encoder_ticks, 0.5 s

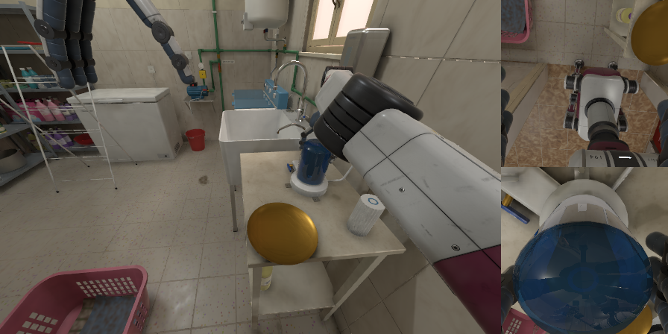R joints 125 -14 -67 44 65 -89 111, 750 -302 968, 0 0 -100, -74 -67 0, 103, tips 0 -61 145, 23 60 147, 0 60 147, -23 60 147. L joints 163 24 70 76 -43 -108 141, 523 137 1248, 0 0 -100, 0 -100 0, 126, tips 0 76 145, 23 -74 147, 0 -74 147, -23 -74 147. Torso joints 123. Camera 236 -8 1276, 81 -7 -58, -9 -100 0
3465,1889,1291,2550,2783,1032,3316,103,0,-61,145,23,60,147,0,60,147,-23,60,147,3897,2316,2848,2910,1563,825,3648,126,0,76,145,23,-74,147,0,-74,147,-23,-74,147,123

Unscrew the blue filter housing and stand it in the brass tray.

3464,1889,1291,2549,2783,1032,3316,81,0,-25,143,23,38,147,0,37,147,-23,39,147,3897,2316,2848,2910,1563,825,3649,126,0,76,145,23,-74,147,0,-74,147,-23,-74,147,123
